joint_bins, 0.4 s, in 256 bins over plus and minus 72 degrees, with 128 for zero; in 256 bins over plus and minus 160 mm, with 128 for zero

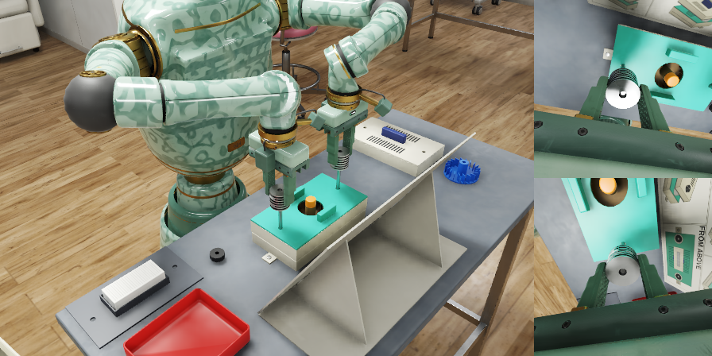R joints 116 41 -104 109 -111 99 -55, 482 -176 953, 0 1 -100, 100 0 0, 39. L joints 108 14 -93 93 -118 107 44, 484 10 955, 0 0 -100, -1 -100 0, 39. Torso joints 257. Base. Camera 1017 -725 1536, -59 57 -58, 71 70 -3

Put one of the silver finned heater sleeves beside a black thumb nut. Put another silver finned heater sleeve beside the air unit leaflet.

139 128 130 118 133 141 127 67 140 135 130 126 135 136 115 67 128 128 128 128
